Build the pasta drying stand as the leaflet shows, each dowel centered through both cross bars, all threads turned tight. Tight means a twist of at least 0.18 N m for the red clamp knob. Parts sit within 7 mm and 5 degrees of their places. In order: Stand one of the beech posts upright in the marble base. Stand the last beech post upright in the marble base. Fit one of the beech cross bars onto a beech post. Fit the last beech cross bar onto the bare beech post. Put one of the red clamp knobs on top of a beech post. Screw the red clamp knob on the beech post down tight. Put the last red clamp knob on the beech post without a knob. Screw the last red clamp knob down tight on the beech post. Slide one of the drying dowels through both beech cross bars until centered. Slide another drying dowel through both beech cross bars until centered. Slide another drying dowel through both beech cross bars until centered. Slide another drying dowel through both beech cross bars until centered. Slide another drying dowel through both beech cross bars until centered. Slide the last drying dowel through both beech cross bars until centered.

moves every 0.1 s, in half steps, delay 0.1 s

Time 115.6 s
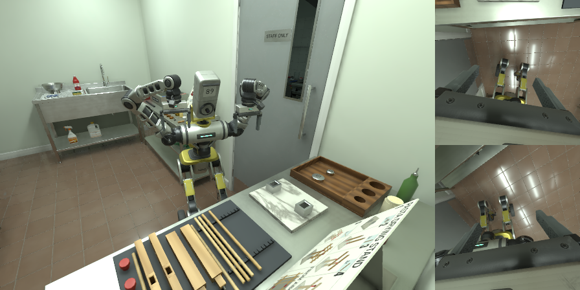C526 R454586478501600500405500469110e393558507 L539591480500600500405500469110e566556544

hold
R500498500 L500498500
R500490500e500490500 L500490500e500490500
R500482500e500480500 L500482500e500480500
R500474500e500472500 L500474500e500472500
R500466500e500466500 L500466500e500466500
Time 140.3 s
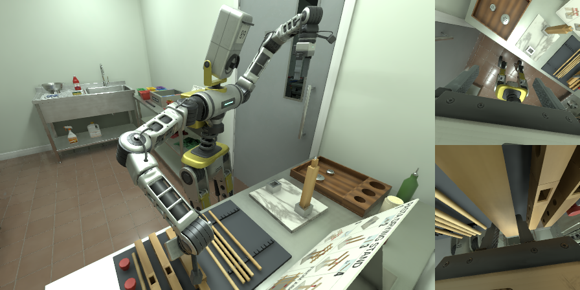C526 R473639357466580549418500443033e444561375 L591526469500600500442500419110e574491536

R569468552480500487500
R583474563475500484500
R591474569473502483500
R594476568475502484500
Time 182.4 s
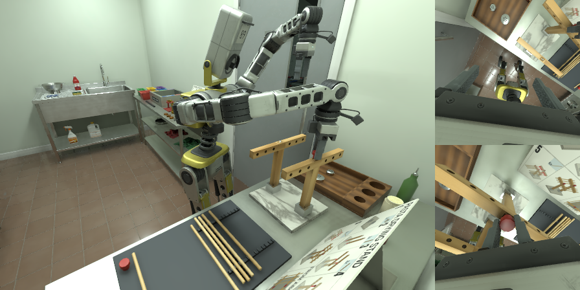C526 R588581399500600500480500402028e517536388 L591526469500600500442500419110e574491536

R500500500500544500500
R500500500500584500500
R500500500500604500500
R500500500500606500500
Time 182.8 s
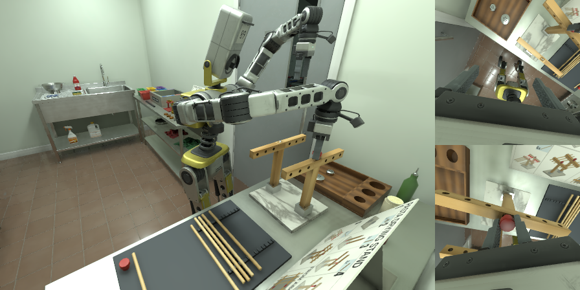C526 R588581399500600500441500419028e517536388 L591526469500600500442500419110e574491536

R500500500500606500500e496486502
R500500500499606502500
R500498500499606502500
R498498499499606502500
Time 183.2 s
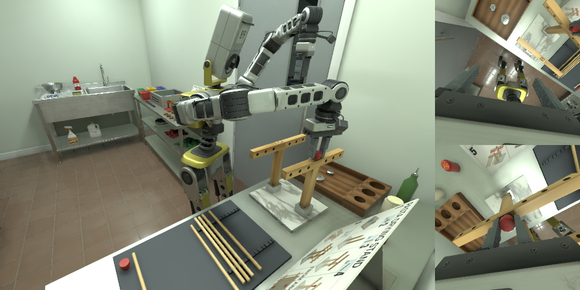C526 R588581399500600501401500487028e517534389 L591526469500600500442500419110e574491536

R498498499499606502500
R498498499499606502500
R499498502499606502500
R499498502499606502500
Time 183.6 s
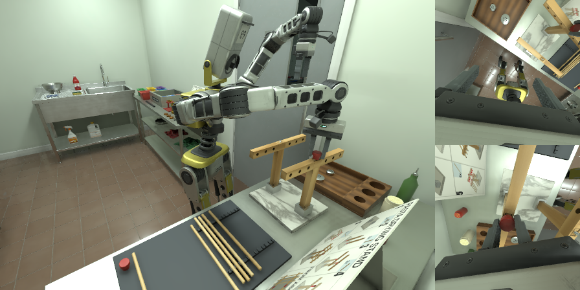C526 R588581399501600500422500563028e516532389 L591526469500600500442500419110e574491536

R499498502500606500500e498482506
R499498502500606500500
R499498502500606500500
R500498500500606500500
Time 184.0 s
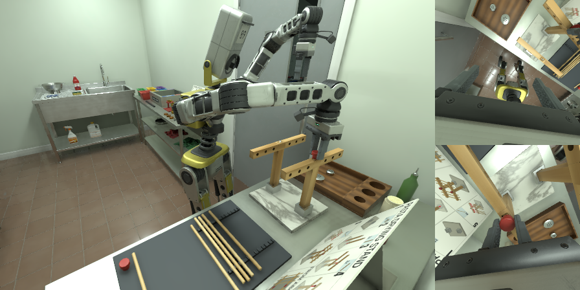C526 R588581399501600500481500598028e516529390 L591526469500600500442500419110e574491536

R500498500500606500500
R500498500500606500500
R500498500500606500500
R500498500500608500500
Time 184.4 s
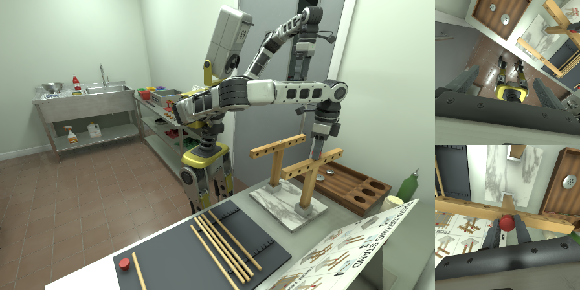C526 R588581399501600500558500582028e516527391 L591526469500600500442500419110e574491536

R500498500499606502500e500480512
R500498500499606502500
R499498502500606500500
R497498501500606500500
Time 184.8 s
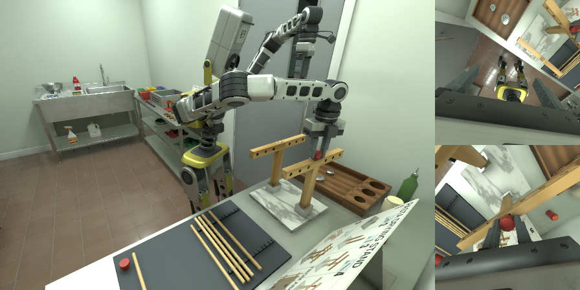C526 R588581399500600500600500504028e516524393 L591526469500600500442500419110e574491536

R498498499499606502500
R500498500499606502500
R499498502499606502500
R499498502500600500500
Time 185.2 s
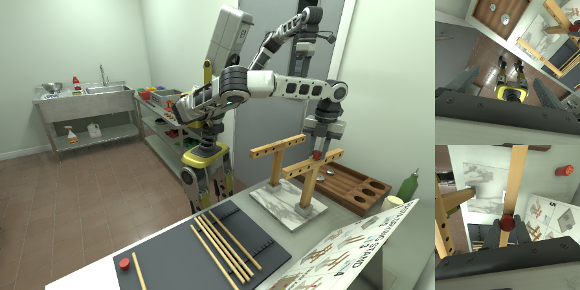C526 R588581399500600499572499431028e516521395 L591526469500600500442500419110e574491536

R497498501500562500500
hold
R500498500502502501500
hold
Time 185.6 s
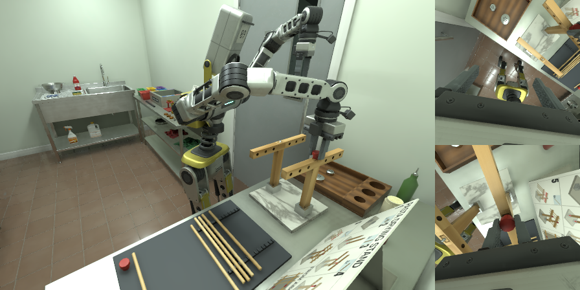C526 R588581399500600499542499409028e516519396 L591526469500600500442500419110e574491536

hold
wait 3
R497496501
hold
R499498502
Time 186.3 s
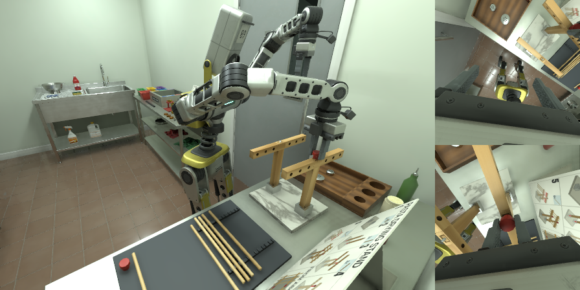C526 R588581399500600499542499409028e516519396 L591526469500600500442500419110e574491536

hold
hold
R499498502502502501510
R499498502502502501509
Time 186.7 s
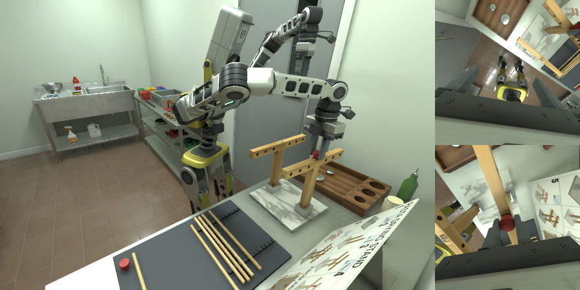C526 R588581399500600499542499409028e516519396 L591526469500600500442500419110e574491536

hold
hold
R500502500500492500500
R500502500500452500500e498502499
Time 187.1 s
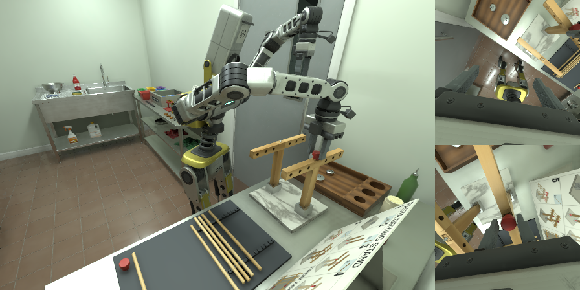C526 R588581399500600500541500409037e516519396 L591526469500600500442500419110e574491536

R498500499500412500500
R499500497500394500500
R501500498500390500500
R500500500500390500500
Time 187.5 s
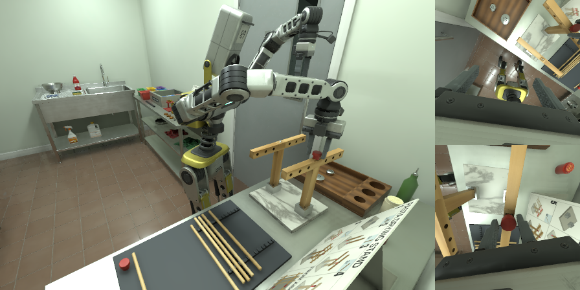C526 R587581399500600500583500444037e516521395 L591526469500600500442500419110e574491536

R500500500500390500500
R500500500500390500500
R500500500502390501500
R502500501502390501500
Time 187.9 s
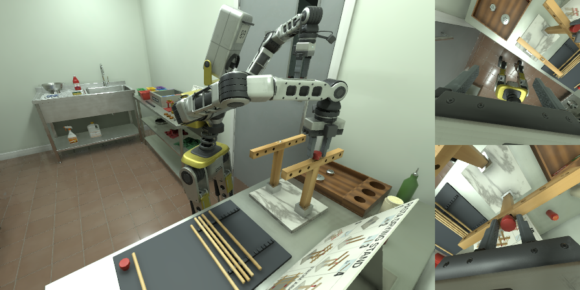C526 R588581399500600499597500525037e516525392 L591526469500600500442500419110e574491536

R500500500501390498500e500506496
R500500500501390498500
R500500500500390500500
R500500500500390500500
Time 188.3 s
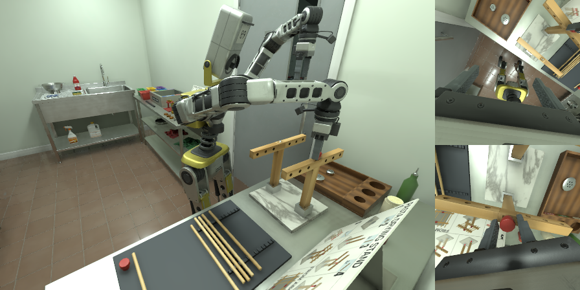C526 R588581399501600500546500589037e516527391 L591526469500600500442500419110e574491536

R500500500500390500500
R500500500500390500500
R500500500502390501500
R500500500502390501500
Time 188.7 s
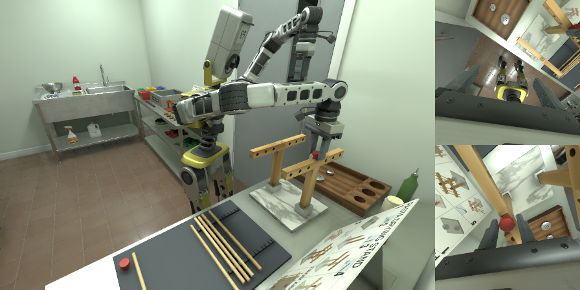C526 R588581399500600500465500594037e516530390 L591526469500600500442500419110e574491536

R500500500500390500500
R500500500500390500500e501506498
R500500500501390498500
R500502500500390500500
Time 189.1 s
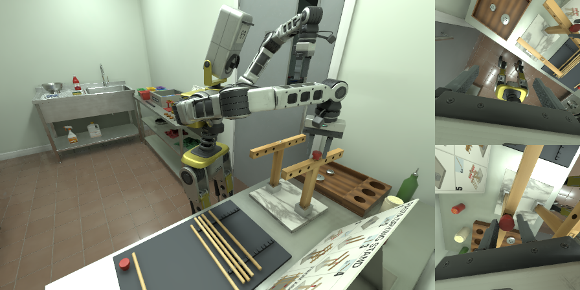C526 R588581399500600500407500537037e517533389 L591526469500600500442500419110e574491536

R500502500500392500500
R500500500502390501500
R500498500502398501500
R500500500500436500500
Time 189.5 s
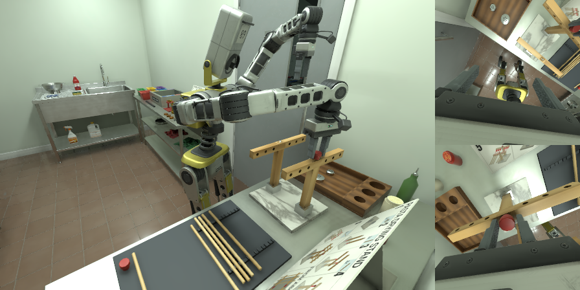C526 R588581399500600500410500456037e517535388 L591526469500600500442500419110e574491536

hold
R500500500
R500500500500500500463
hold
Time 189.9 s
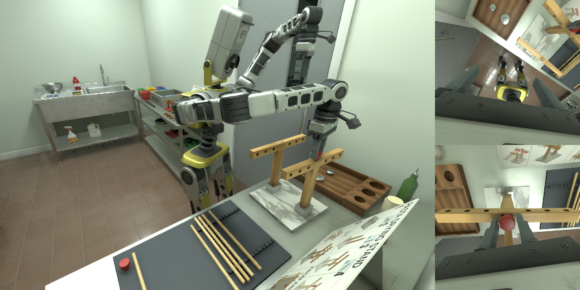C526 R588581399500600500426500432037e517536388 L591526469500600500442500419110e574491536

hold
hold
R500500500500508500500
R500500500500548500500e496488502
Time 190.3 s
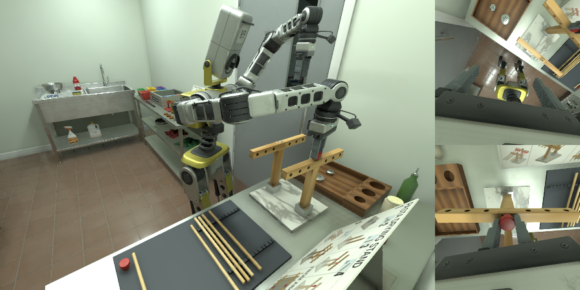C526 R588581399500600500427500432028e517536388 L591526469500600500442500419110e574491536

R500500500500588500500
R500500500500606500500
R500500500499610502500
R500500500499610502500
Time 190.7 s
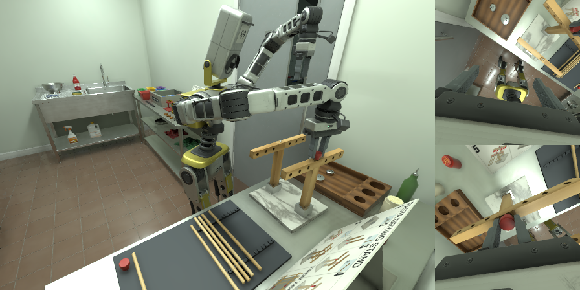C526 R588581399500600501402500481028e517534389 L591526469500600500442500419110e574491536

R498500499499610502500
R498500499499610502500
R497500501499610502500
R499500502500610500500e501484506
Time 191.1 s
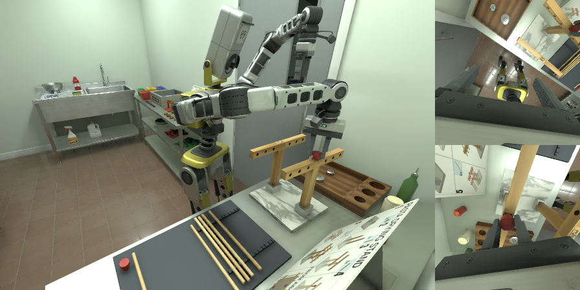C526 R588581399501600500420500560028e516532389 L591526469500600500442500419110e574491536

R499500502500610500500
R500500500500610500500
R500500500500610500500
R500500500500610500500
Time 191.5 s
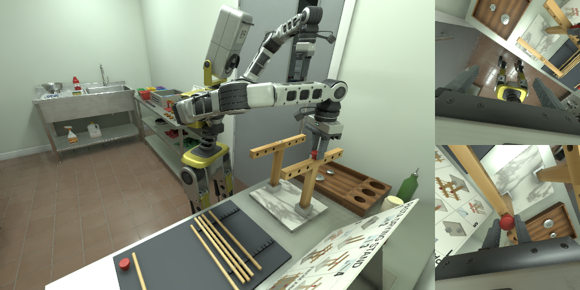C526 R588581399501600500491500600028e516530390 L591526469500600500442500419110e574491536

R500500500499610502500
R500500500499610502500e501482510
R500500500499610502500
R498500499499610502500
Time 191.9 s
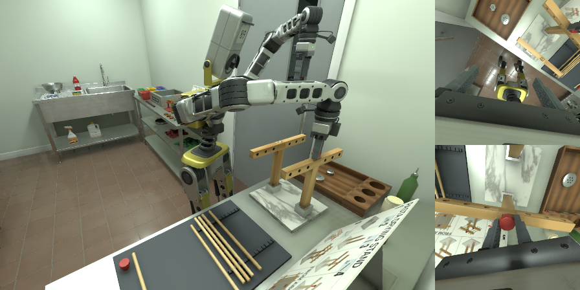C526 R588581399501600500568500573028e516527391 L591526469500600500442500419110e574491536

R498500499499610502500
R497500501499610502500
R497498501499610502500
R499498502499610502500e504482517
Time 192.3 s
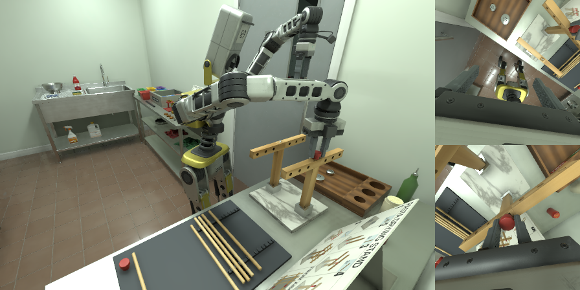C526 R588581399501600500600499509028e515524392 L591526469500600500442500419110e574491536

R499498502501610503500
R500498500501610503500
R497498501501604503500
R499498502502564501500
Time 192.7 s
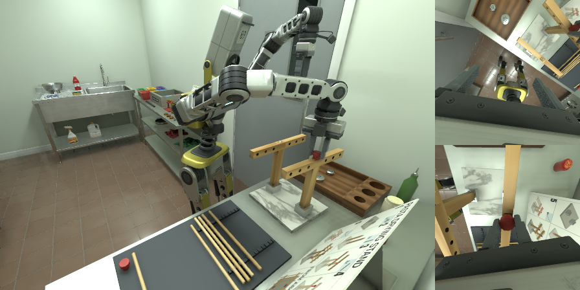C526 R588581399500600499566499425028e516520395 L591526469500600500442500419110e574492536

R499498502502522501500
hold
hold
R499498502502500501510
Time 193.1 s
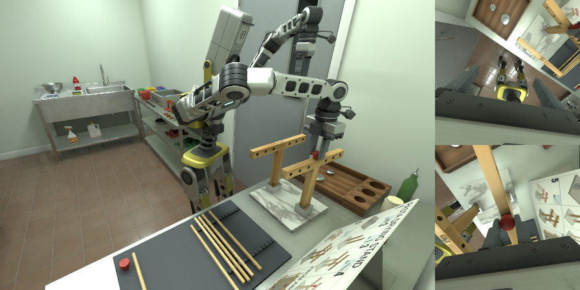C526 R588581399500600499541499409028e516519396 L591526469500600500442500419110e574491536

R499498502502500501509
hold
hold
R500502500500492500500
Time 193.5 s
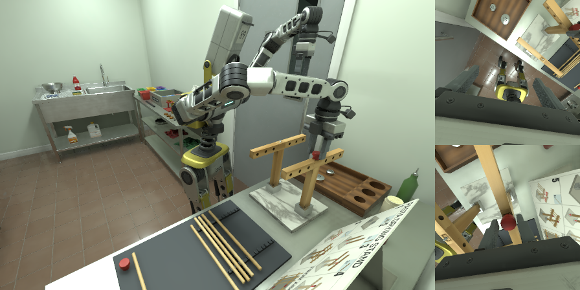C526 R588580399500600500541500409037e516519396 L591526469500600500442500419110e574491536

R500502500500454500500
R500500500500412500500
R499500497501394498500
R499500497500390500500
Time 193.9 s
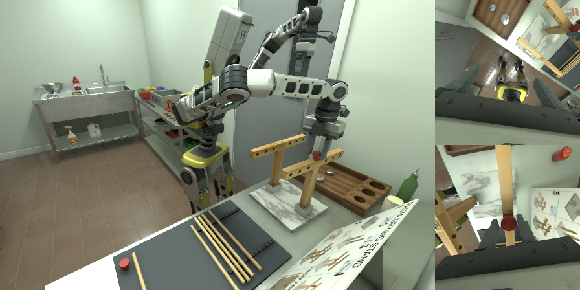C526 R588581399500600499570500429037e516521395 L591526469500600500442500419110e574491536

R500500500500390500500e500510493
R502500501502390501500
R500500500500390500500
R500502500500390500500
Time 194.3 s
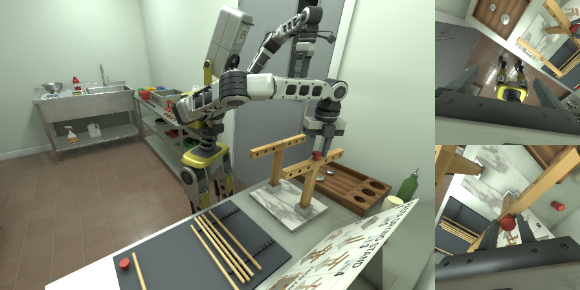C526 R588580399500600500600500504037e516524393 L591526469500600500442500419110e574491536

R500500500500390500500
R500500500500390500500
R500500500502390501500
R500500500502390501500e500510496
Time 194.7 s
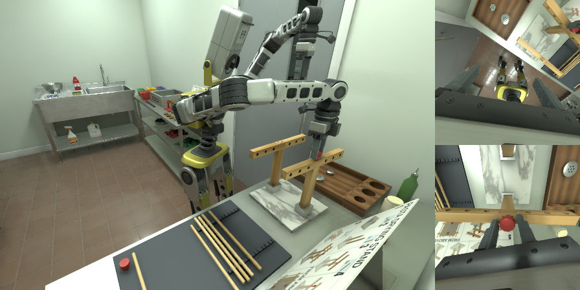C526 R588581399500600499564500577037e516527391 L591526469500600500442500419110e574491536

R500500500501390498500
R500500500501390498500
R500500500500390500500
R500500500500390500500
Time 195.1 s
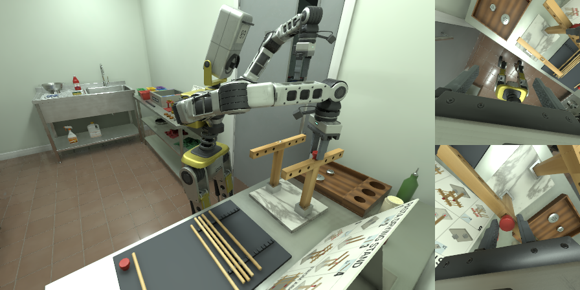C526 R588581399501600500485500599037e516530390 L591526469500600500442500419110e574491536

R500500500500390500500
R499502502502390501500e503506499
R500500500502390501500
R500498500500390500500
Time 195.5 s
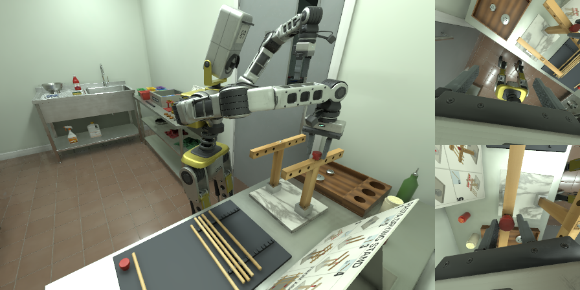C526 R588581399500600500423500564037e516532389 L591526469500600500442500419110e574491536

R500500500500390500500
R500502500500390500500
R500502500500390500500
R500500500500398500500
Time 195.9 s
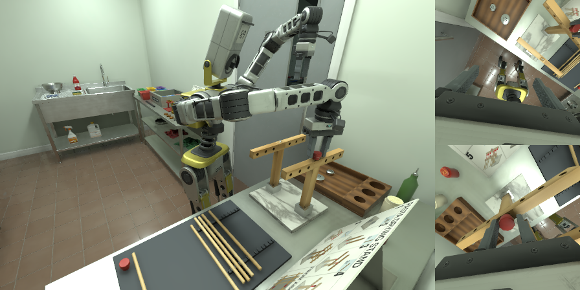C526 R588581399500600500403500475037e517535388 L591526469500600500442500419110e574491536

R500500500502438501500
R500500500502478501500
hold
R500500500500500500463
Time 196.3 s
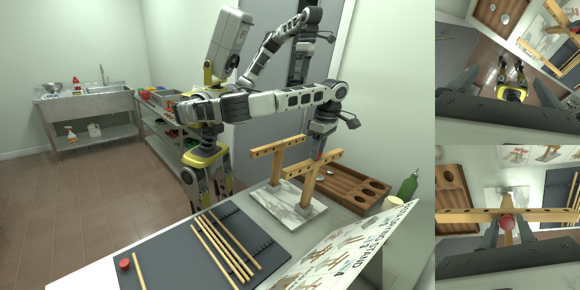C526 R588581399499600500427500432037e517536388 L591526469500600500442500419110e574491536

hold
hold
hold
R500500500500508500500
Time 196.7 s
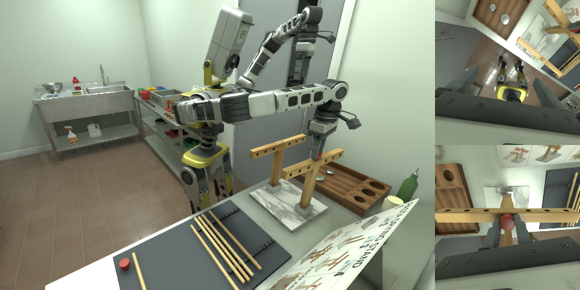C526 R588581399499600500427500432028e517536388 L591526469500600500442500419110e574491536

R500500500498548499500
R500500500498588499500e496486502
R500500500500606500500
R500500500500610500500
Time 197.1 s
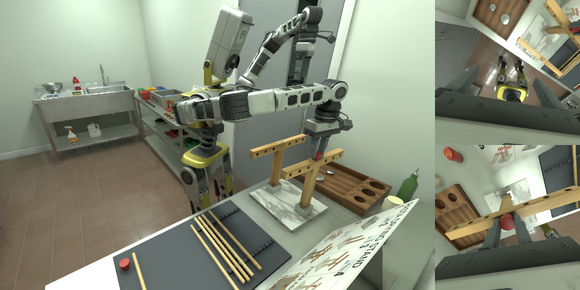C526 R588581399500600500404500471028e517535388 L591526469500600500442500419110e574491536

R500500500499610502500
R500498500499610502500
R498498499499610502500
R498498499500610500500
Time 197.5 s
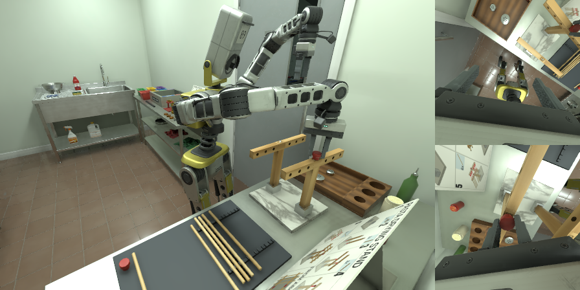C526 R588581399500600500414500552028e517533389 L591526469500600500442500419110e574491536

R499498502500610500500e497482505
R499498502499610502500
R499498502499610502500
R500498500500610500500
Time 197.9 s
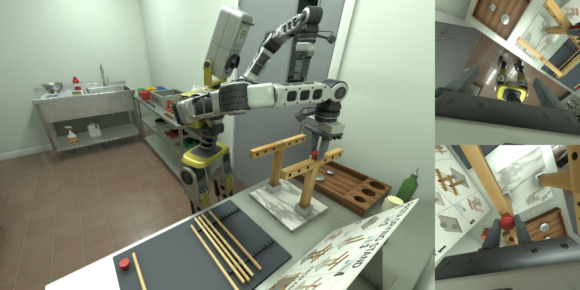C526 R588581399500600500471500596028e516530390 L591526469500600500442500419110e574491536

R500498500500610500500
R500498500500610500500
R500498500499610502500
R500498500499610502500
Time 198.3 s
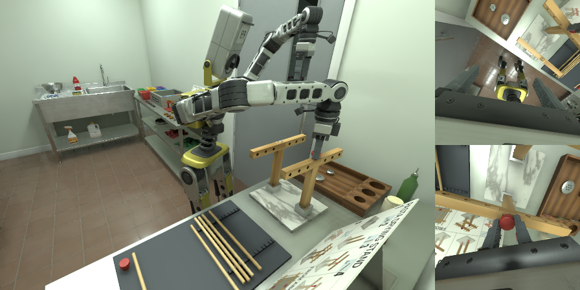C526 R588581399501600500560499580028e516528390 L591526469500600500442500419110e574491536

R498498499499612502500e500480512
R497498501499610502500
R497498501499610502500
R497498501499610502500
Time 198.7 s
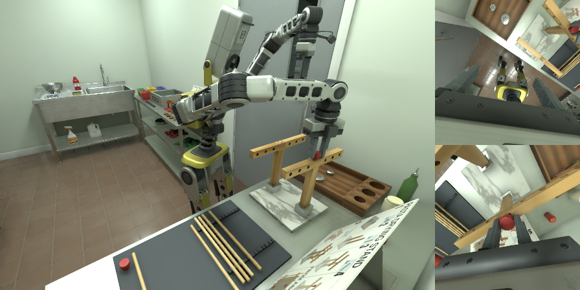C526 R588581399501600500600499509028e515525392 L591526469500600500442500419110e574491536

R497498501499610502500
R499498502500610504500
R500498500501610503500
R497498501501602503500
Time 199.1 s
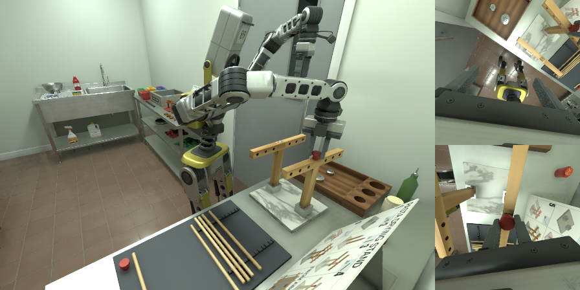C526 R588581399501600499580499440028e516522394 L591526469500600500442500419110e574491536

R497498501502564501500
hold
R499498502502504501500
hold
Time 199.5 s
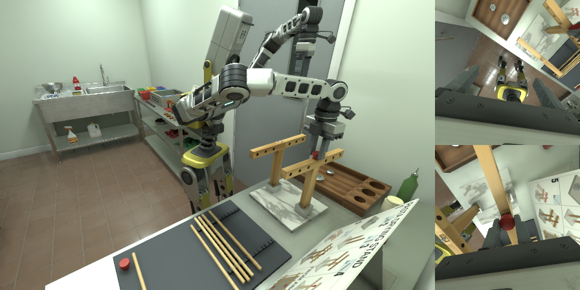C526 R588581399500600499542499409028e516520396 L591526469500600500442500419110e574491536

hold
R499498502502500501510
R499498502502500501509
R500500500502492501500
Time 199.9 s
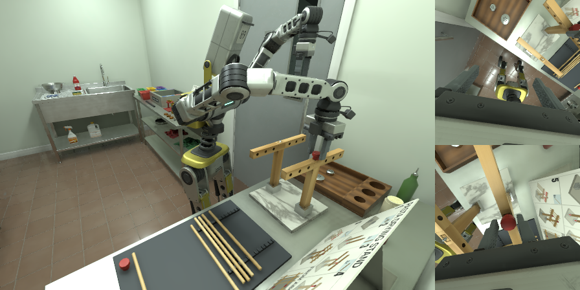C526 R588581399500600499541499409038e516520396 L591526469500600500442500419110e574491536

R500502500500454500500
R501502498500412500500e500508493
R500500500502394501500
R500500500502390501500
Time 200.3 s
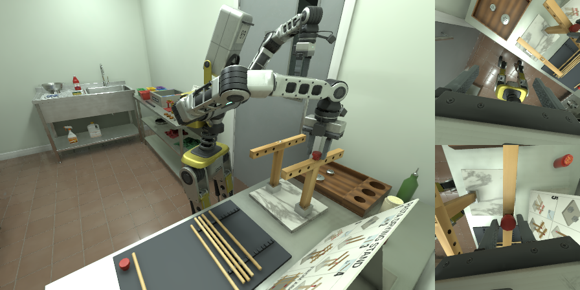C526 R588581399500600499570500428037e516521395 L591526469500600500442500419110e574491536

R500500500501390498500
R500500500501390498500
R500500500500390500500
R500500500500390500500
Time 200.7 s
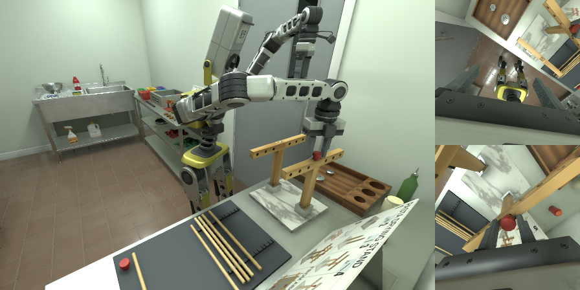C526 R587581399500600500599500514037e516524392 L591526469500600500442500419110e574491536

R500500500500390500500
R500500500500390500500e500508496
R500500500500390500500
R500500500502390501500
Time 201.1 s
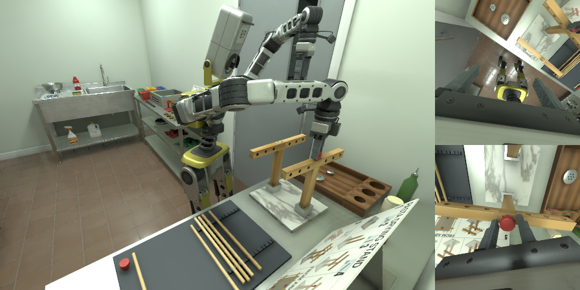C526 R588580399500600500556500583037e516527391 L591526469500600500442500419110e574491536

R500502500502390501500
R500500500501390498500
R500500500501390498500
R500500500500390500500
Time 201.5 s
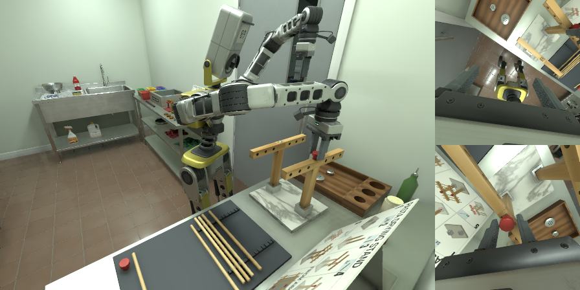C526 R588581399500600500475500597037e516530389 L591526469500600500442500419110e574491536

R500500500500390500500e503506499
R500500500500390500500
R500498500500390500500
R500500500502390501500
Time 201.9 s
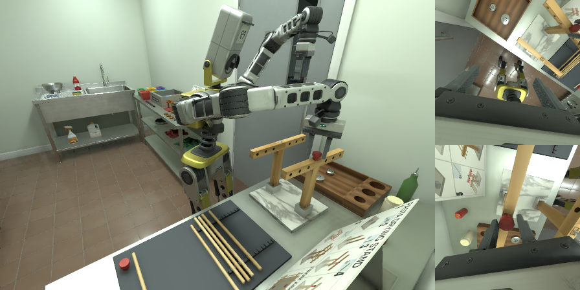C526 R588581399500600500417500555037e516532389 L591526469500600500442500419110e574491536

R500500500502390501500
R500502500500390500500
R500500500501390498500
R500500500500398500500e500502500
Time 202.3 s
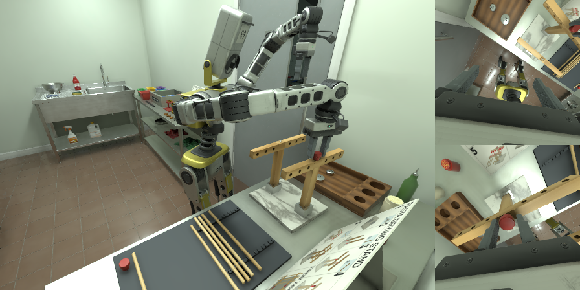C526 R588581399500600500406500465037e517535388 L591526469500600500442500419110e574491536

R500500500500436500500
hold
hold
R500500500500500500463
